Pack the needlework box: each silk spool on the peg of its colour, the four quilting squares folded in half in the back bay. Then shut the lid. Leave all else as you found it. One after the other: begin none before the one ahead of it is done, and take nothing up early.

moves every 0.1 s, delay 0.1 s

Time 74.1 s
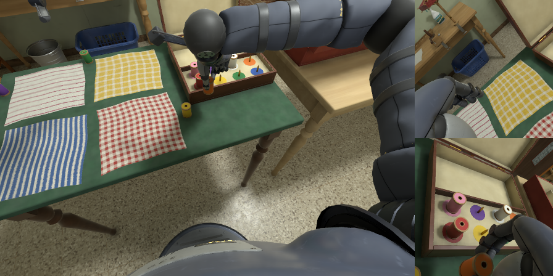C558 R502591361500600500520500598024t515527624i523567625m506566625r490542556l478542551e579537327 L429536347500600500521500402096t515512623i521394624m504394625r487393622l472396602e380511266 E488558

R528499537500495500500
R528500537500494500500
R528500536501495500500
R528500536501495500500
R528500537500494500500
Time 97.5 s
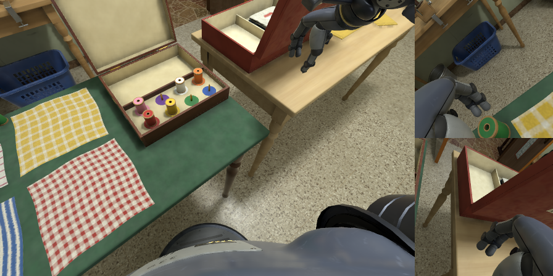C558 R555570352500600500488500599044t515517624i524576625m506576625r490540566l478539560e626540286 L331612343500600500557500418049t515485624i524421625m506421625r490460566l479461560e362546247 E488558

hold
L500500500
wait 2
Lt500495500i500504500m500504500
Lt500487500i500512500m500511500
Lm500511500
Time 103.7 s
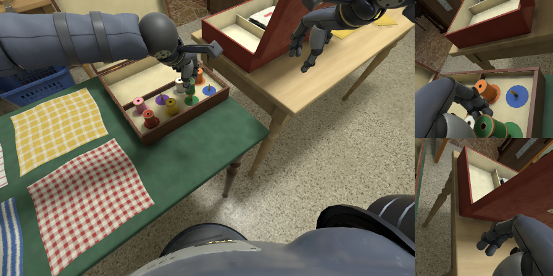C558 R555570352500600500488500599044t515517624i524576625m506576625r490540566l478539560e626540286 L485595359500600500479500402024t515472624i523433625m506433625r490457556l478458551e408534300 E488558

hold
L500500500
L500502500
L500504500
L500505500
L500506500
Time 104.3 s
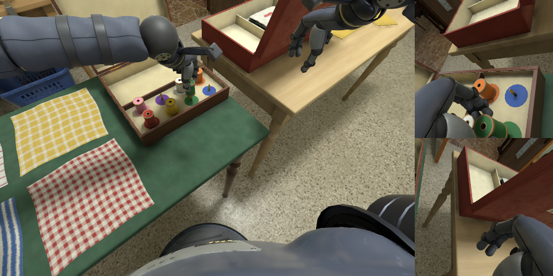C558 R555570352500600500488500599044t515517624i524576625m506576625r490540566l478539560e626540286 L485597359500600500479500402024t515472624i523433625m506433625r490457556l478458551e408534300 E488558

L500507500
L500509500
L500510499
L499510499
L499509500
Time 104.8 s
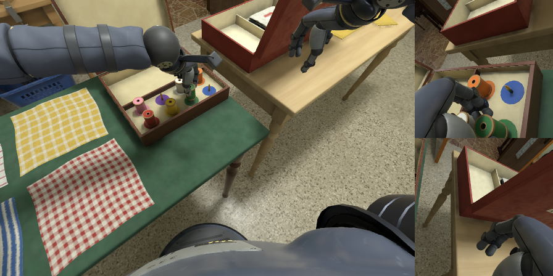C558 R555570352500600500488500599044t515517624i524576625m506576625r490540566l478539560e626540286 L485602359500600500479500402024t515472624i523433625m506433625r490457556l478458551e408537300 E488558

L500507500
L500505500
hold
hold
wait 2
Lt500491498i500505499m500504499
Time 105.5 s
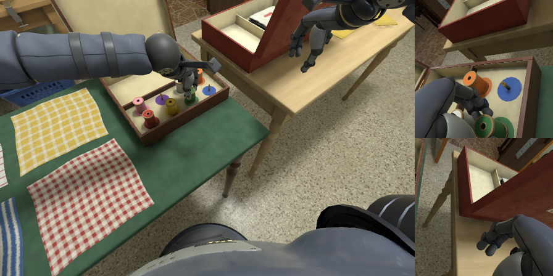C558 R555570352500600500488500599044t515517624i524576625m506576625r490540566l478539560e626540287 L485604359500600500479500402024t515472624i523433625m506433625r490457556l478458551e408539300 E488558

Lt500497500i500502500m500501500
Lt500501500i500499500m500499500
Lt500502500i499498500m500498500
Lt500503500i500497500m500497500
Lt500504500i500496500m500496500
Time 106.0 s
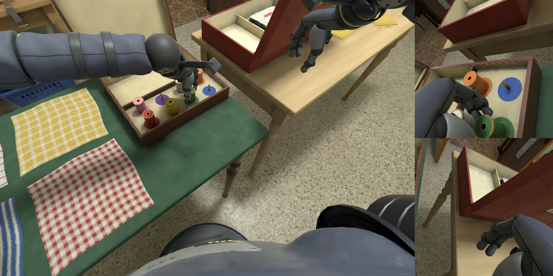C558 R555570352500600500488500599044t515517624i524576625m506576625r490540566l478539560e626540286 L485604359500600500479500402029t515475624i523431625m506431625r490457556l478458551e408539300 E488558

Lt500508500i500492500m500493500r500502504l500500503
Lm500494500l500501503
Lr500502507l501502506
Lm500498500r500501504l500501503
Lr500500504l500500503
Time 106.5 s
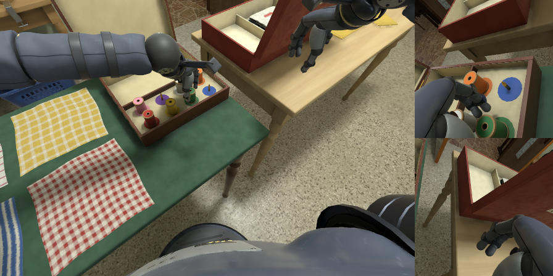C558 R555570352500600500488500599044t515517624i524576625m506576625r490540566l478539560e626540287 L485604359500600500479500402045t515483624i523423626m506423625r490459562l478460556e408539300 E488558

Lr500500502l500500502
Lr500500502
Lr500500502
Ll501500501
hold
Ll500501501
hold
L500496500
L500492500
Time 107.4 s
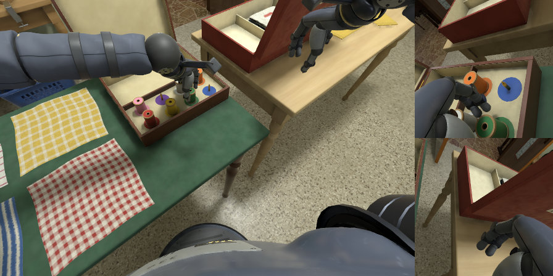C558 R555570352500600500488500599044t515517624i524576625m506576625r490540566l478539560e626540286 L485603359500600500479500402045t515483624i523423626m506423625r490459566l478461560e408539300 E488558

L497485499l501500500e496490497
L493481497e493487495
L483480493e485485490
L472483488500498500500
L462489485500496500500
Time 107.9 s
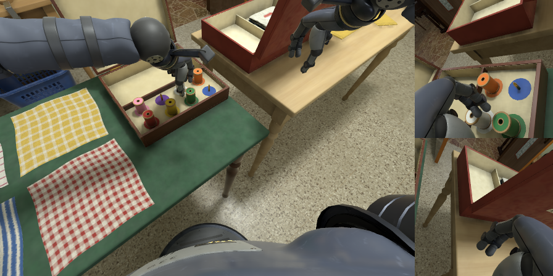C558 R555571352500600500488500599044t515517624i524576625m506576625r490540566l478539560e625540286 L478594356500600500480500402045t515483624i523423626m506423625r490459566l479461560e401532296 E488558

L456495482500494500500
L453499481500492500500
L452501481500490500500e467499471
L452501482499490500500e469498469
L453501481499491501500e470500467
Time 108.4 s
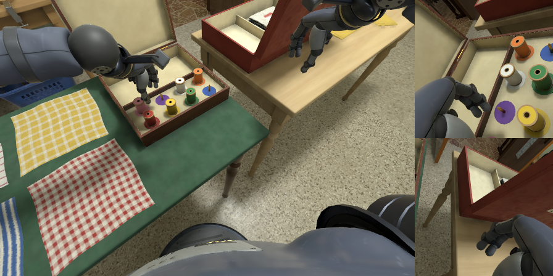C558 R555571352500600500488500599044t515517624i524576625m506576625r490540566l478539560e626540286 L453594346501600500496500400045t515483624i523423626m506423625r490459566l479461560e382532280 E488558

L452502481499491501500e473503466
L452501481500490500500e474503463
L452501481500490500500
L453501481500491500500
L453501481500491500500
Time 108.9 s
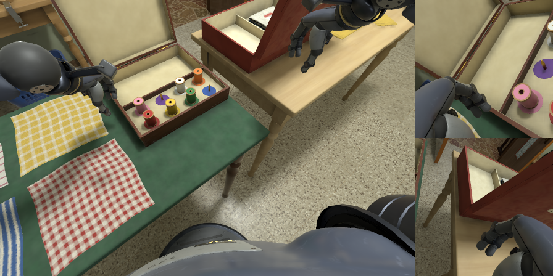C558 R555571352500600500488500599044t515517624i524576625m506576625r490540566l478539560e626540286 L427594336500600500514500401045t515483624i523423626m506423625r490459566l479461560e368535259 E488558

L452501481499491500500
L452501482499491501500
L453500481500490501500
L453500481500490500500e493507460
L452501481500491500500
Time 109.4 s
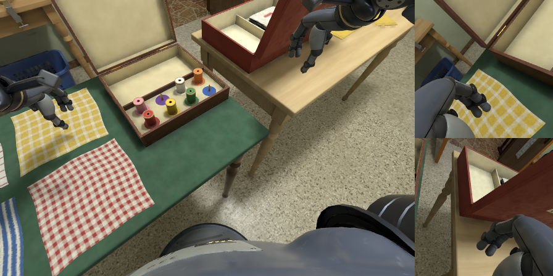C558 R555571352500600500488500599044t515517624i524576625m506576625r490540566l478539560e626540286 L401595325500600500531500405045t515483624i523423626m506423625r490459566l479461560e361540236 E488558

L452501481500491500500
L452502481499490500500
L453501482499490501500
L453501482500491501500
L452501481500491500500
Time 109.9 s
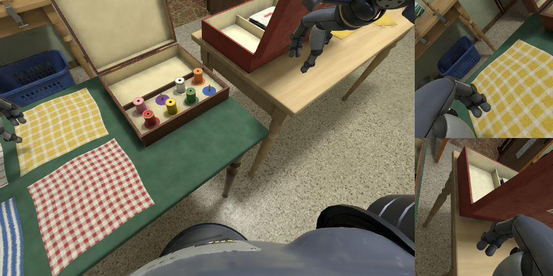C558 R555571352500600500488500599044t515517624i524576625m506576625r490540566l478539560e626540286 L374595315500600500548500412045t515483624i523423626m506423625r490459566l479461560e360546216 E488558

L452501481500490500500
L452501481500490501500
L453501481500491501500
L453501481500491500500
L452501481500490500500e504507488
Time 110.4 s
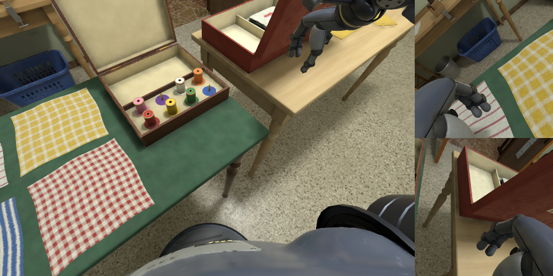C558 R555570352500600500488500599044t515517624i524576625m506576625r490540566l478539560e626540286 L348596304500600500563500422045t515483624i523423626m506423625r490459566l479461560e363549204 E488558

L452501481500490500500e504507489
L453501482500491501500e502504494
L453501482500491501500e502502495
L452501481500490500500
L452500481500490500500
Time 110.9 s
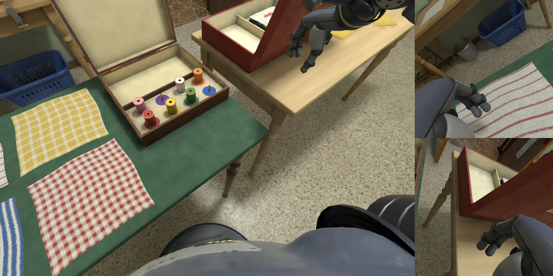C558 R555571352500600500488500599044t515517624i524576625m506576625r490540566l478539560e626540287 L322597294501600500576500435045t515483624i523423626m506423625r490459566l479461560e364552201 E488558

L453501481500491501500
L453501481500491501500
L454502482500491501500
L460505484500493501500
L466510487500495501500
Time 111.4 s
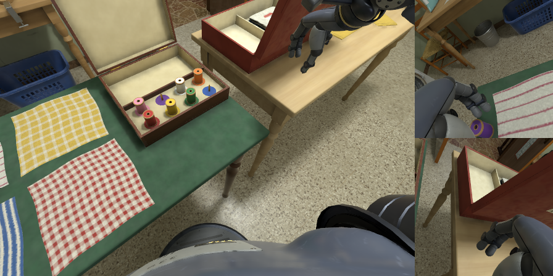C558 R555571352500600500488500599044t515517624i524576625m506576625r490540566l478539560e626540286 L297598284500600500585500448045t515483624i523423626m506423625r490459566l479461560e363550204 E488558

L473514490
L480516492500499500500
L487513494
L491508496
L496503498
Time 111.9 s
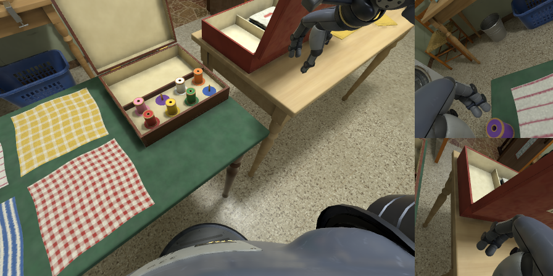C558 R555571352500600500488500599044t515517624i524576625m506576625r490540566l478539560e626540286 L287605280501600500586500450045t515483624i523423626m506423625r490459566l479461560e362549209 E488558

hold
hold
L500503501
L500506501
L499509501
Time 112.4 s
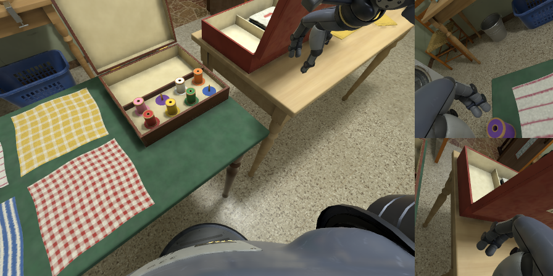C558 R555571352500600500488500599044t515517624i524576625m506576625r490540566l478539560e626540286 L286606280500600500586500450045t515483624i523423626m506423625r490459566l479461560e361549209 E488558

L499512501
L500514501
L500513501
L500510500
L500506500
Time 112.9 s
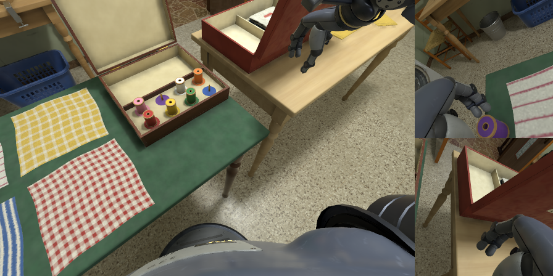C558 R555571352500600500488500599044t515517624i524576625m506576625r490540566l478539560e626540286 L286613281500600500586500450045t515483624i523423626m506423625r490459566l479461560e361549211 E488558

L500503500
hold
hold
hold
Lt500492500i500509500m500508500
Lt500488500i500512500m500512500
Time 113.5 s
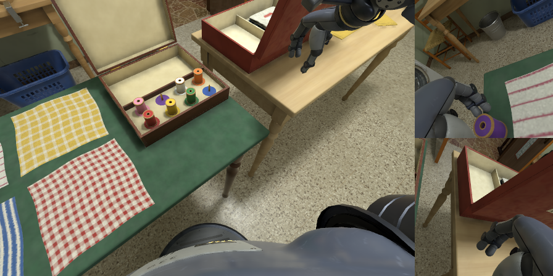C558 R555571352500600500488500599044t515517624i524576625m506576625r490540566l478539560e626540286 L286614281500600500586500450041t515481624i523425626m506425625r490459566l479461560e361549211 E488558

Lt500489500i500511500m500512500
Lt500497499i500502499m500501499
Lt501494499i500503499m500502499r500500498l500500498
Lt501488497i499505499m500504498r500500497
Lt501488497i499506499m500506498r500500497l501500497
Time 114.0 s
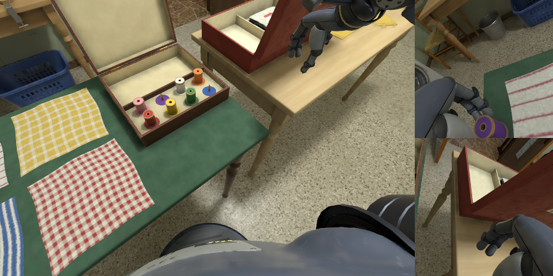C558 R555571352500600500488500599044t515517624i524576625m506576625r490540566l478539560e626540286 L286614281500600500586500450024t515473624i524434625m506432625r490459564l479461558e361549211 E488558

Lt501487497i499508498m500508498r500500497
Lr500500497l501499497
Lr500500497
Lr500500497l500500498
L500498500i499506498r500500497l500500498
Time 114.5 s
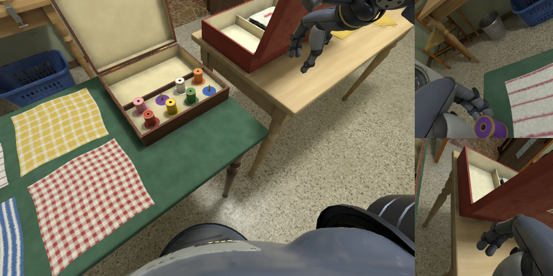C558 R555571352500600500488500599044t515517624i524576625m506576625r490540566l478539560e626540286 L286614281500600500586500450023t515473624i524435625m506434625r490459560l479460554e361549211 E488558

L500493500
L503486501
L509479504500502500500m500506498r499499498l500499499
L520474509500504500500
L530473514500506500500e504505486
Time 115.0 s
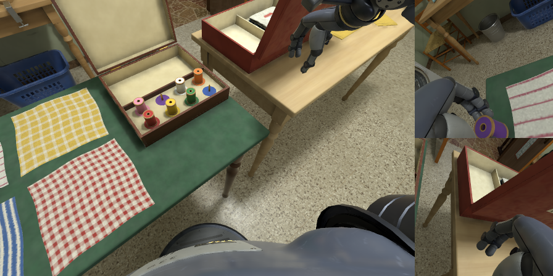C558 R555571352500600500488500599044t515517624i524576625m506576625r490540566l478539560e626540286 L291605283500600500585500447023t515473624i523435625m506434625r490459557l479459552e362549207 E488558

L537472517500508500500r500498499l500499499e504506489
L540472518499508500500e503505491
L541474519500508500500
L542479519500509499500
L544485520500510499500
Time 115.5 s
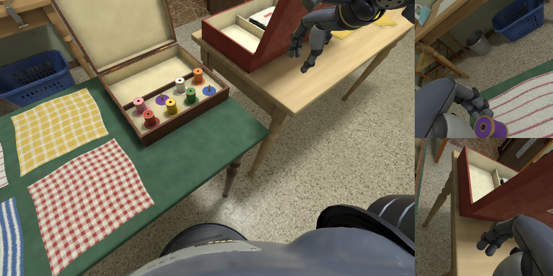C558 R555571352500600500488500599044t515517624i524576625m506576625r490540566l478539560e626540287 L312591292500600500576500435023t515473624i523435625m506434625r490457556l478458551e363551203 E488558

L546492521500510499500
L548497521500510500500
L548499522500510500500
L548500522500510499500t500486497
L548500522500510499500
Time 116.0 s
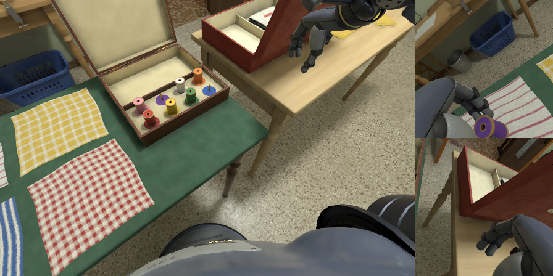C558 R555571352500600500488500599044t515517624i524576625m506576625r490540566l478539560e626540287 L338589304500600500562500422023t515473624i523435625m506434625r490457556l478458551e362549205 E488558

L548500522500510499500
L549500522500511500500
L549500522500511500500
L548500522500510499500
L548500522500510499500
